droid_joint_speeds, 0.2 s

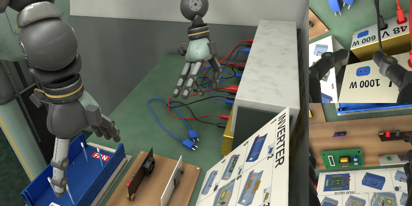R joints 124 50 -125 117 -74 15 62, 474 -282 215, 0 0 -100, 0 100 0, 126, tips 0 -75 145, 23 74 147, 0 74 147, -23 74 147. L joints 103 33 -110 98 -57 0 35, 616 100 177, 27 -23 -94, 52 85 -6, 35, tips 0 27 145, 23 -101 130, 0 -26 147, -23 -102 129. Torso joints 776. Base. Camera 759 -521 567, -38 73 -57, 91 42 -7

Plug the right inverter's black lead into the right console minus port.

[0.00, 0.00, 0.00, 0.00, 0.00, 0.00, 0.00, 0.00, 0.000, 0.000, 0.000, 0.000, 0.000, 0.000, 0.000, 0.000, 0.000, 0.000, 0.000, 0.000, -0.17, 0.00, -0.09, 0.01, 0.22, 0.08, -0.64, 0.72, 0.000, 0.000, 0.000, 0.000, 0.000, 0.000, 0.000, 0.000, 0.000, 0.000, 0.000, 0.000, 0.000, 0.000, 0.000, 0.00]
